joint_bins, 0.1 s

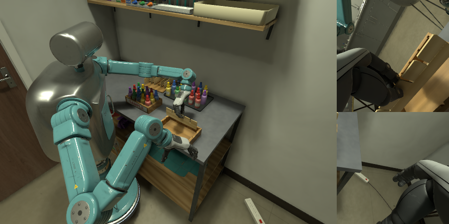R joints 33 65 -3 131 61 -95 37, 439 -348 187, 0 0 -100, 100 0 0, 96, tips 15 -12 123, 21 106 124, 4 106 125. L joints 86 7 -70 52 110 -86 -102, 536 -23 123, 17 -25 -95, 76 65 -4, 0, tips 15 -40 124, 24 -53 125, 7 -54 125. Torso joints 288. Base. Camera 319 -758 752, 15 77 -62, 98 -18 1

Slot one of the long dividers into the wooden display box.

128 128 128 128 128 128 128 255 128 128 128 128 128 128 128 128 128 126 124 129 119 129 127 125 0 128 128 128 128 128 128 128 128 128 128 128 128 128
